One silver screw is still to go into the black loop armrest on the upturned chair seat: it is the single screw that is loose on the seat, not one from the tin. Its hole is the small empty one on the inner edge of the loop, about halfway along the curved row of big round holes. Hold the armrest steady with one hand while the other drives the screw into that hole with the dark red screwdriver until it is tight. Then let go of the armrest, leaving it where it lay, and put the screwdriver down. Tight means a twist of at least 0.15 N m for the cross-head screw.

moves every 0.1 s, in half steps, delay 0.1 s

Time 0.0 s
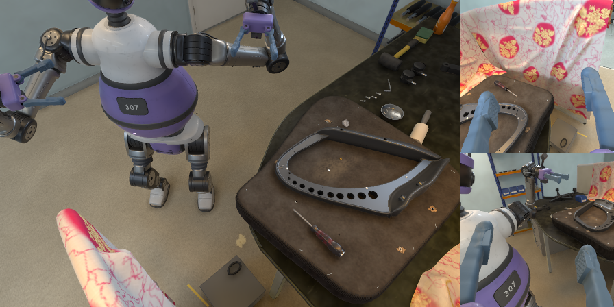C552 R371626409590507542536540416100e297688424 L503626430486529405401495513100e530684506

hold
L503504498503498500500
L510510493506496501500
L520518486511494505500
L531528481515488507500
L539538475520484508500
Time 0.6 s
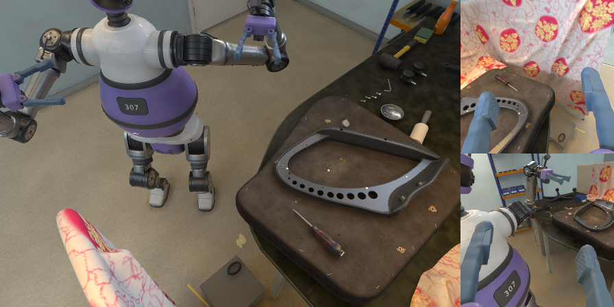C552 R371626409590507542536540416100e297688424 L506629427489535407401492508100e530684507

L542546470524482510500
L546548468527482510500e506478505
L549548468527480510500e509474499
L549548468526480509500e510474497
L549548468526480509500
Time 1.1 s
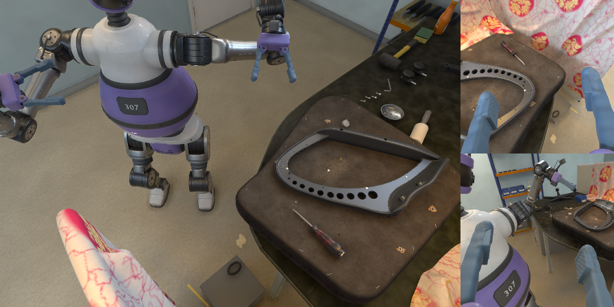C552 R371626409590507542536540416100e297688424 L519642419500556417402483488100e531678509

L547546467527480510500
L547548469527480510500
L547548469526482509500
L547548469526482509500
L547548469527480510500
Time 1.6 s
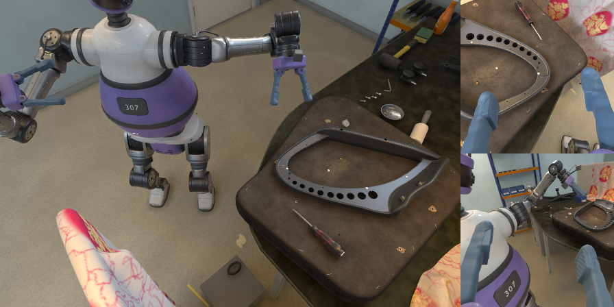C552 R371626409590507542536540416100e297688424 L532656410508575435408480466100e535669506

L547546469527480510500e516476460
L546546468526480509500
L546546468526480509500
L547546469526480509500
L547546469526480509500
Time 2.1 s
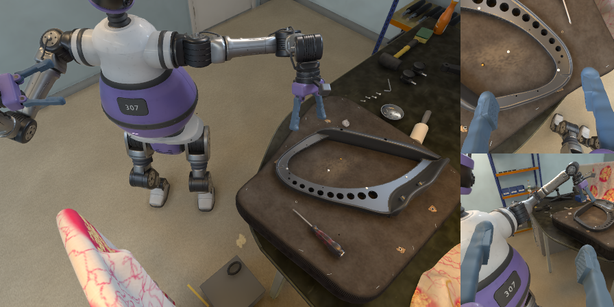C552 R371626409590507542536540416100e297689424 L546669401509590458419483444100e539661494

L544546469524482510500
L545546470527482510500
L545546470527480510500
L544546469526480509500
L541546471522484507500
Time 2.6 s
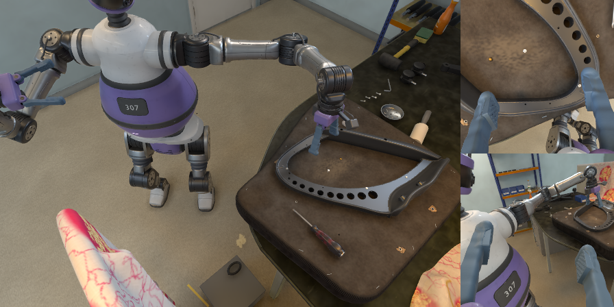C552 R371626409590507542536540416100e297689424 L558682392504599485432492427100e540655477

L536548475519486506500
L527546483515488504500
L516544488510492503500
L510534493
L503522498500500500500
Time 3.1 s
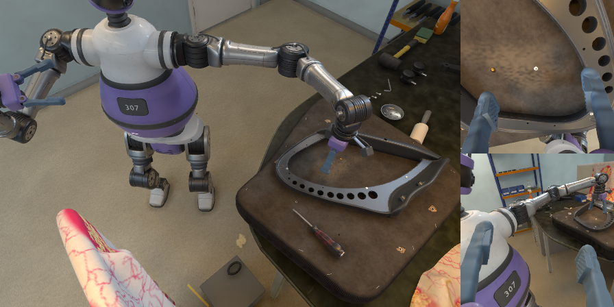C552 R371626408590507542536540416100e297689424 L566695387500600500441500419100e538654461

L500512500
hold
L500500500
hold
L500500500500500500460
L500504500500500500460
L500508500500500500460
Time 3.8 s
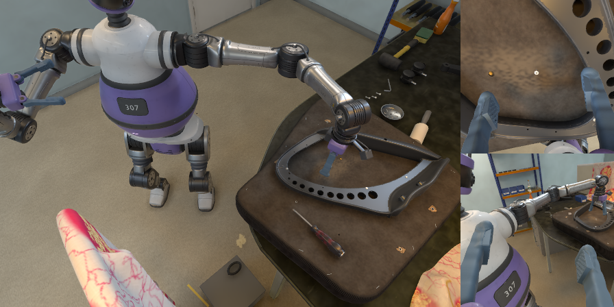C552 R371626409590507542536540416100e297689424 L566698387500600500441500419100e538654461

L500516500500500500460
L500524500500500500460
L500532500500500500460
L500536500500500500460
L501534502500500500466
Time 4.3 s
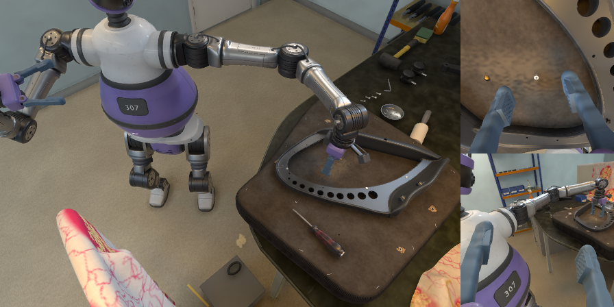C552 R371626409590507542536540416100e297689424 L566703387500600500441500419052e538655462

L501530502
L500524500
L500516500
L500510500
L500506500
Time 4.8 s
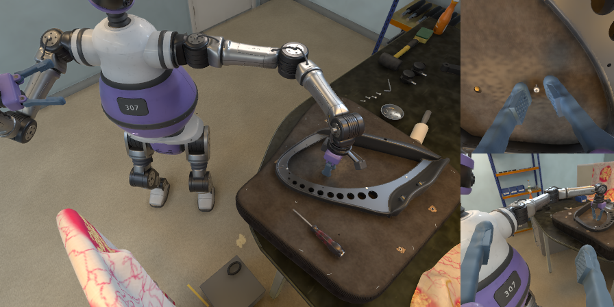C552 R371626409590507542536540416100e297689424 L566711387500600500441500419018e538655462

hold
hold
L500500500
hold
L501500502500500500489
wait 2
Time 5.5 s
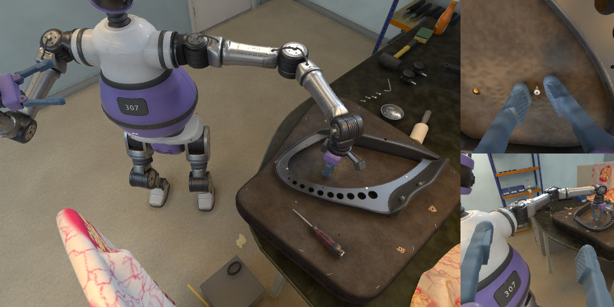C552 R371626409590507542536540416100e297689424 L566711387500600500441500419018e538656462

hold
hold
hold
hold
L500496500
L500488500
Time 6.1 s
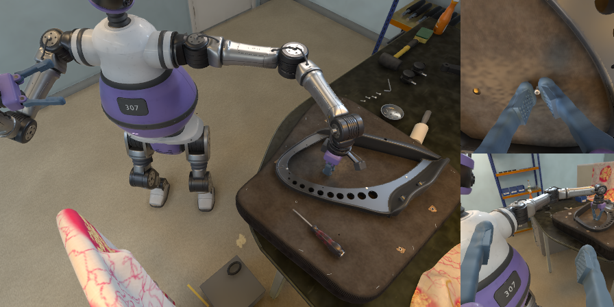C552 R371626409590507542536540416100e297689424 L566711387500600500441500419006e538656462

L500478500
L499472498
L497470492
L493472483
L488480472e493492473
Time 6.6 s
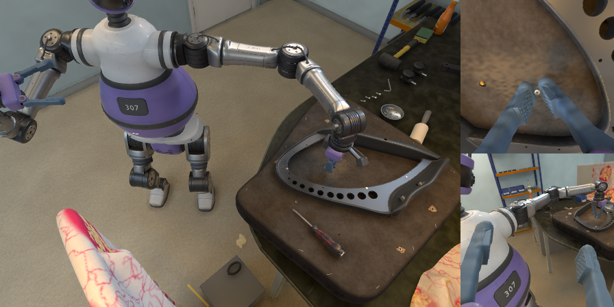C552 R371626409590507542536540416100e297689424 L566705387500600500441500419006e538655462

L482488461e491492463
Re498500501 L478494455e487494458
L474500450
L478502455
L483506463
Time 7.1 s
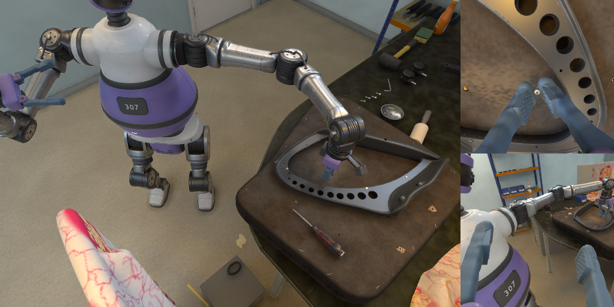C552 R371626409590507542536540416100e297688424 L561702376500600500441500419006e535654451

L490508475
L492510486
L497508492
L499506498
L500504500
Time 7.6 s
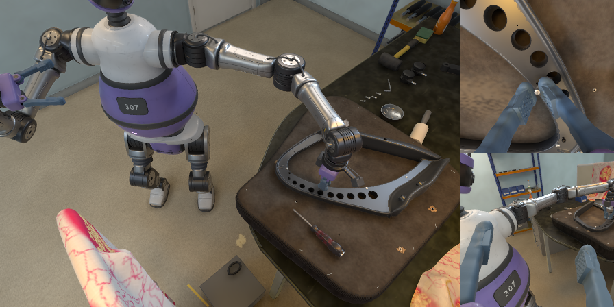C552 R371626409590507542536540416100e297688424 L558704369500600500441500419006e533654445

hold
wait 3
L501500502
L501502502
L500504500
L500506500
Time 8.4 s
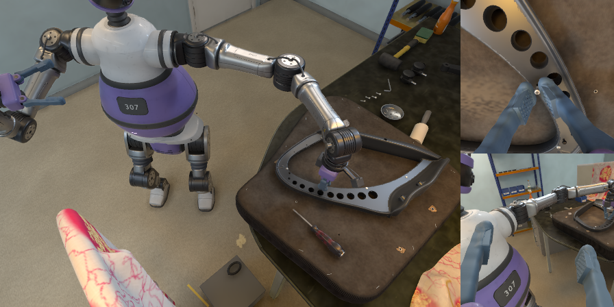C552 R371626409590507542536540416100e297688424 L558705370500600500441500419006e533654445

L500506500
L500506500
L500506500
L500504500
L500502500500500500497
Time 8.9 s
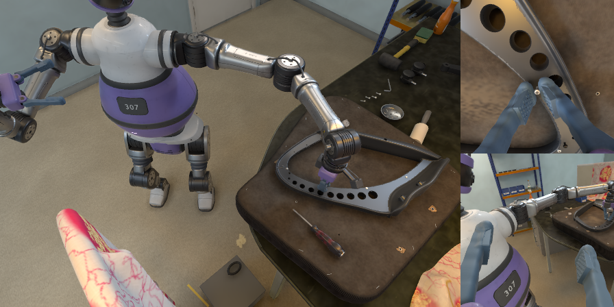C552 R371626409590507542536540416100e297688424 L558707369500600500441500419007e533655446

hold
hold
hold
hold
hold
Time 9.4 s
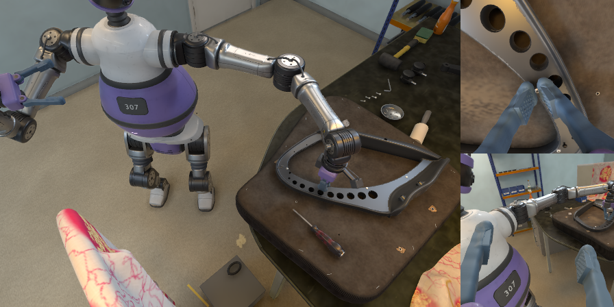C552 R371626409590507542536540416100e297688424 L558706370500600500441500419003e533655446

hold
hold
L500504500502500499504
L500500500502500499497
L500488500
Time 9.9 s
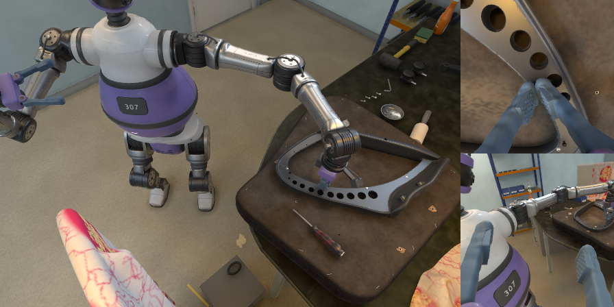C552 R371626409590507542536540416100e297688424 L558706370500600500441500419003e533654446

L501472502498500501540
L507466510498498497540
L515466518494496492540
L526468530490494485540
L536472543488492479536
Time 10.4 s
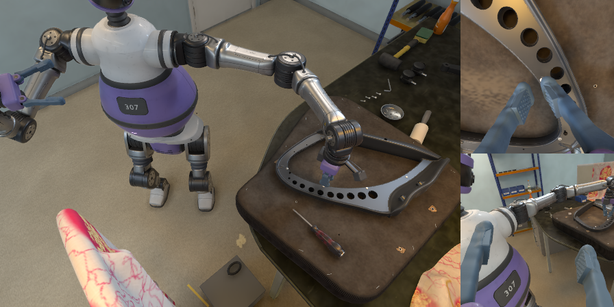C552 R371626408590507542536540416100e297688424 L560699372503600498442500418024e534653449

L543476553485492476500
L546478558484490474500
L549480559483490473500
L549484559483490473500e510510586
L547490560485490472500e503514584
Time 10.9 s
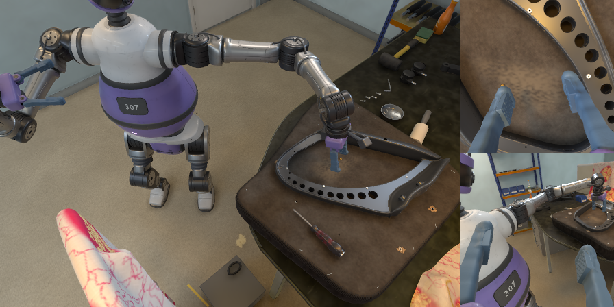C552 R371626409590507542536540416100e297688424 L572692386528595485449501414060e540654472

Re502502499 L547496560485490472500e498514580
L549502559486490470500e493508576
L550508560486490470500e490504576
L548512561488490472500e486504571
Re498500501 L547510560488490472500e484508568
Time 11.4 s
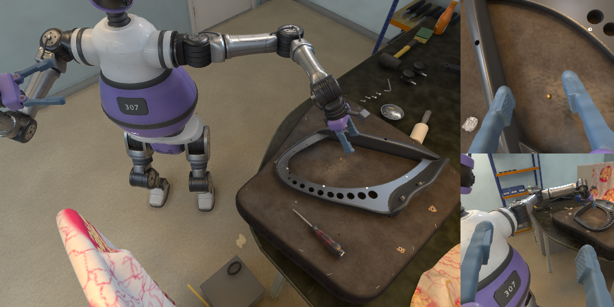C552 R371626409590507542536540416100e297688424 L585692403554580476458501409060e539657494

L543510553489492474500
L535508546491492477500
L525506532494494485500
L515504518496496491500
L507502510
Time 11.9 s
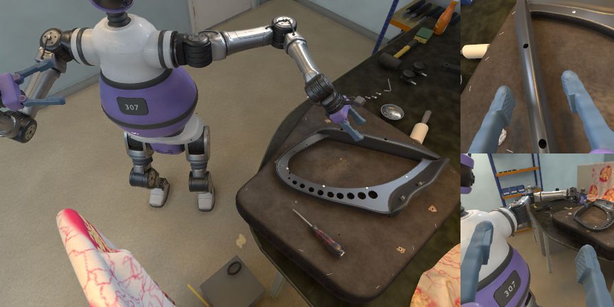C552 R371626409590507542536540416100e297688424 L596694416573564474466500406060e535658508

L502500503499500498500
hold
hold
L502506499
L504510499
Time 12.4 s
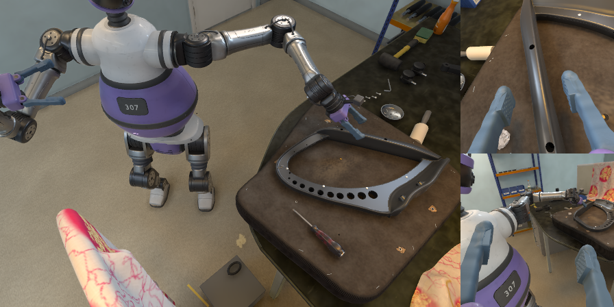C552 R371626409590507542536540416100e297688424 L597694418574562473466500406060e534658510

L508516497
L511520495
L514526495
L517530496
L515528497
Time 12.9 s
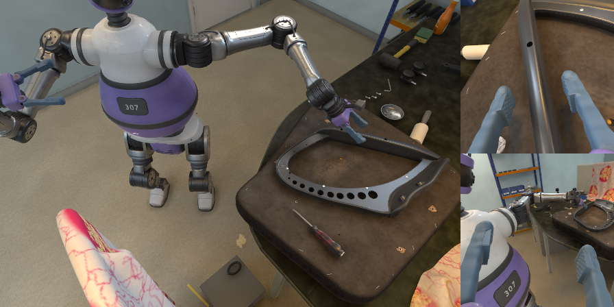C552 R371626409590507542536540416100e297688424 L599699417574562473466500406060e535658508

L512524496
L508516497
L505510497
hold
L501502502
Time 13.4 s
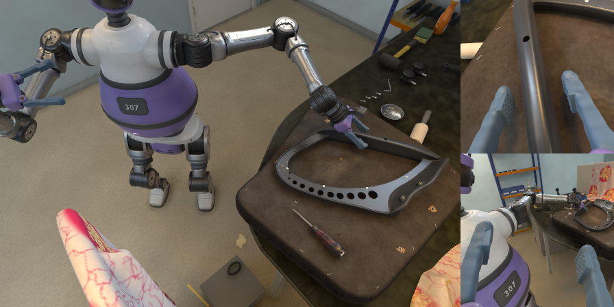C552 R371626409590507542536540416100e297688424 L602705416574562473466500406060e536658505

L500500500500500500460
L500500500500500500460e500508497
L500500500500500500460
hold
L500500500500500500460
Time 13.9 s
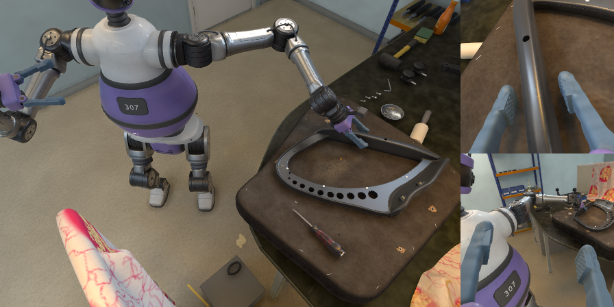C552 R371626409590507542536540416100e297688424 L602705416574562473466500406041e536659505

hold
hold
L494500502
L488500504
L476500505
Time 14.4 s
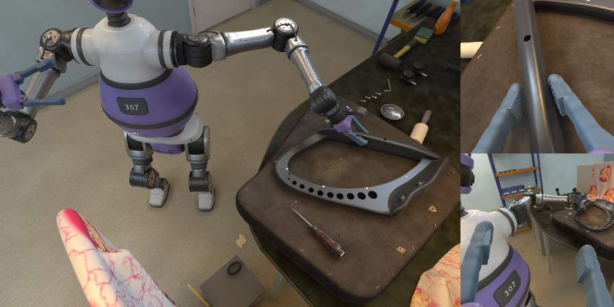C552 R371626409590507542536540416100e297688424 L602705416574561474467500406028e536659506

L467500509
L458500510
L452500512
L450500513
L452500512
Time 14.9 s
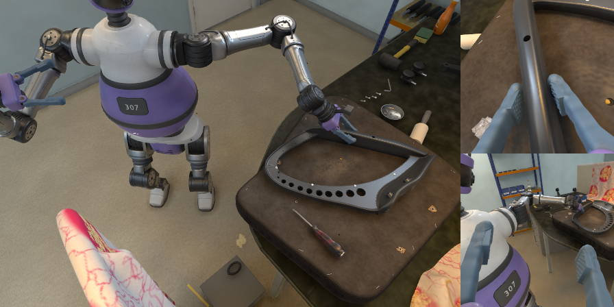C552 R371626409590507542536540416100e297688424 L592705419575561474467500405028e534659510

L452500512e491504521
L452500512e491504521
L452500512e491502519
L452500512e490504517
L452500512
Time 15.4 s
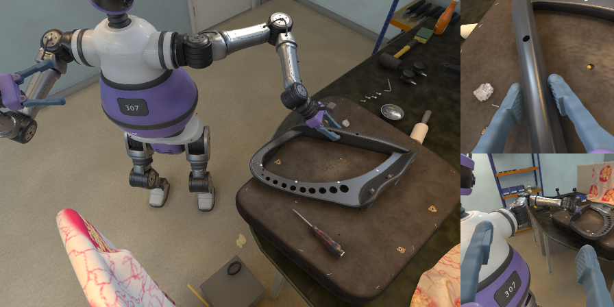C552 R371626409590507542536540416100e297689424 L579705422575561474468500405028e532659515

L452500512
L450500513
L453500513
L459500512
L464500508
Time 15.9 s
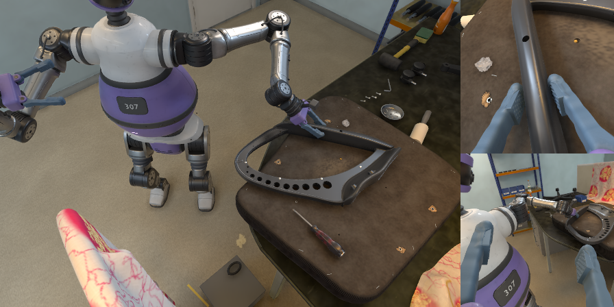C552 R371626409590507542536540416100e297688424 L566705426575561474467500405028e530659519

L475500506
L483500504
L491500501
L496500501
hold
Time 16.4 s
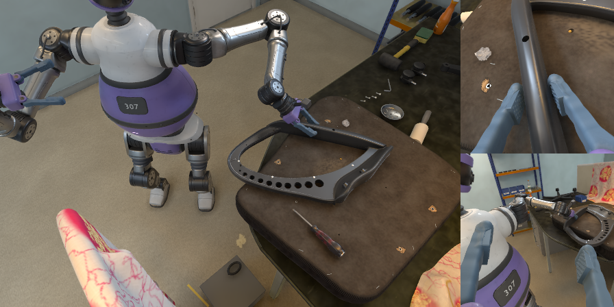C552 R371626409590507542536540416100e297688424 L561705427575561474467500406028e529659520

hold
L500500500500502500532
hold
hold
hold
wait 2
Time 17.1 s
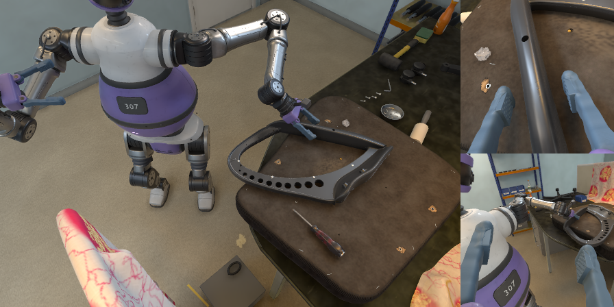C552 R371626409590507542536540416100e297688424 L561705427574561473466500406060e529659521

L500496500
L500488500
L500474500e498504504
L500460500e497504507
L498450494e501504494
L496442481
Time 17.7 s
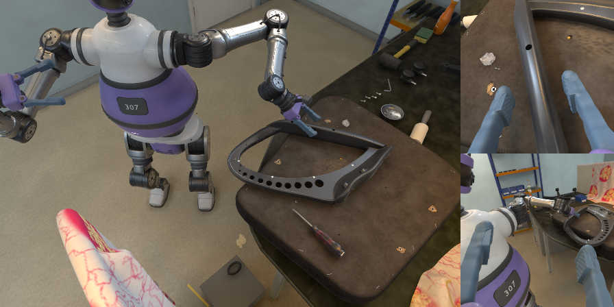C552 R371627409590507542536540416100e297689424 L561700427574561473466500406060e528659521

L493446463
L491458443501502502500
L489470422501506502490
L489482408501510502500
L488492400501514502500e526500413
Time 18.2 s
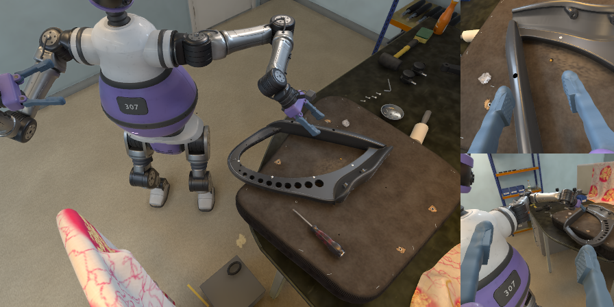C552 R371626409590507542536540416100e297688424 L559687415573562472464500407060e535658508

L491500396501518502500
L492504395502520503500
L492506395502522503500
L492506395502522503500
L493504397502522503500
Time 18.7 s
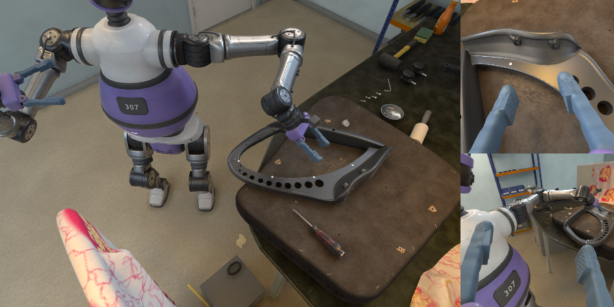C552 R371626409590507542536540416100e297688424 L556686386566565462449501414050e540656484

L493504397501522504500
L493504397501522504500
L493506397502520503500
L492506395502520503500
L493508400501520502500
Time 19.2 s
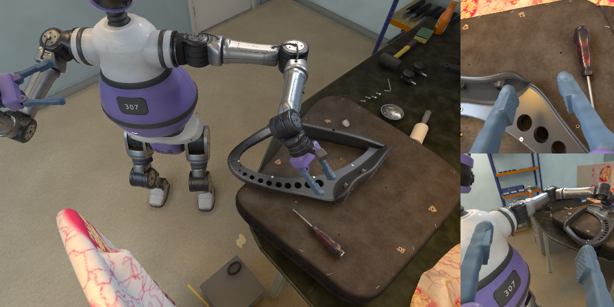C552 R371626409590507542536540416100e297688424 L554688357554569452433501426050e538654462

L495512410500518503500
L500520424500514503500
Re500502500 L504532436500510500500e477498447
L505538452500506500500
L506536467
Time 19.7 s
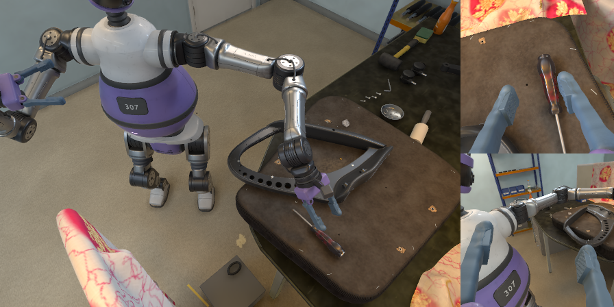C552 R371626409590507542536540416100e297688424 L553693333545571446423500436050e532654443

L508532480
L505522487
L503514493
hold
hold
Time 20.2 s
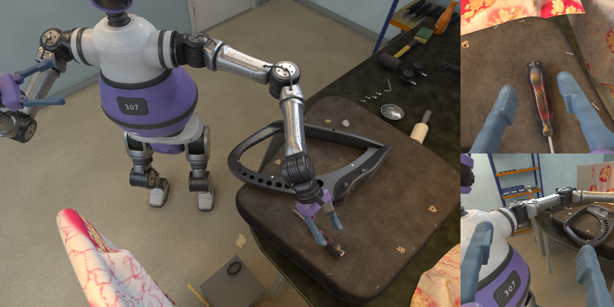C552 R371626409590507542536540416100e297688424 L554700327544571445422500437050e528655437

hold
L500506500
L500514500
L502522499
L500528500
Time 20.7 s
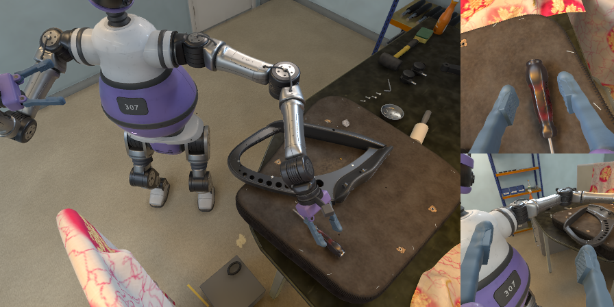C552 R371626409590507542536540416100e297688424 L554702327544571445422500437050e528656437

L500532500
L500532500500502500500
L500526500
L501518502
L501512502
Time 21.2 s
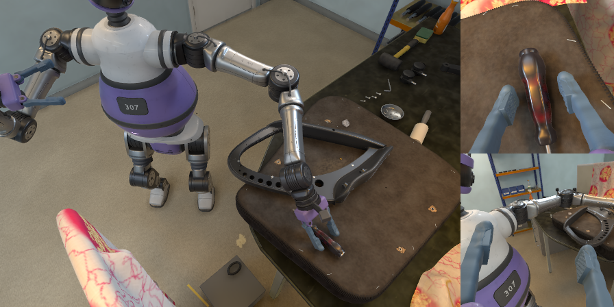C552 R371626409590507542536540416100e297688424 L554710327544571445422500438050e528658436

L500506500
hold
hold
L500504500500500500490
L500504500500500500490
L500504500500500500490
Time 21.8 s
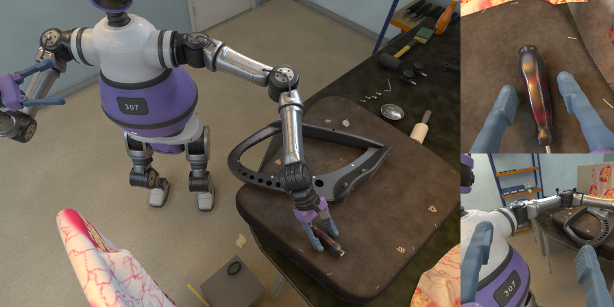C552 R371626409590507542536540416100e297688424 L554711327544570445422500438045e528659436

L502504499500500500460
hold
hold
hold
hold
